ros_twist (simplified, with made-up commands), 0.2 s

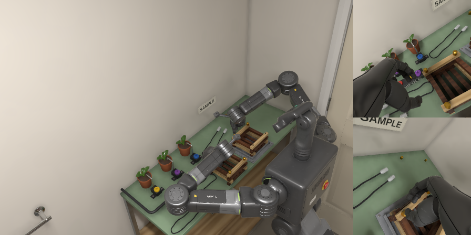R 474 -202 117, 1 1 -100, 50 -87 -1, 18, tips 14 31 124, 24 64 126, 6 64 126, -10 40 66, -21 39 59. L 374 84 163, -1 -18 -98, -100 5 0, 40, tips 15 -19 125, 24 -74 125, 7 -74 125, -10 -41 66, -21 -39 59. Base. Camera -375 939 1391, 59 -51 -63, -71 -70 -10

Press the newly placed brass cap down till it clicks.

right_twist: {linear: {x: 0.000, y: 0.000, z: 0.000}, angular: {x: 0.00, y: -0.01, z: 0.00}}
right_gripper: {position: 0.021}
right_thumb: {thumb_x: 0.003, thumb_y: -0.006, thumb_z: 0.000}
right_index: {index_x: 0.000, index_y: 0.000, index_z: 0.000}
right_middle: {middle_x: 0.000, middle_y: 0.000, middle_z: 0.000}
right_ring: {ring_x: 0.000, ring_y: 0.000, ring_z: 0.000}
right_little: {little_x: 0.000, little_y: 0.000, little_z: 0.000}
left_twist: {linear: {x: 0.000, y: 0.000, z: 0.000}, angular: {x: 0.00, y: 0.00, z: 0.00}}
left_gripper: {position: 0.040}
left_thumb: {thumb_x: 0.000, thumb_y: 0.000, thumb_z: 0.000}
left_index: {index_x: 0.000, index_y: 0.000, index_z: 0.000}
left_middle: {middle_x: 0.000, middle_y: 0.000, middle_z: 0.000}
left_ring: {ring_x: 0.000, ring_y: 0.000, ring_z: 0.000}
left_little: {little_x: 0.000, little_y: 0.000, little_z: 0.000}
cmd_vel: {linear: {x: 0.000, y: 0.000}, angular: {z: 0.00}}
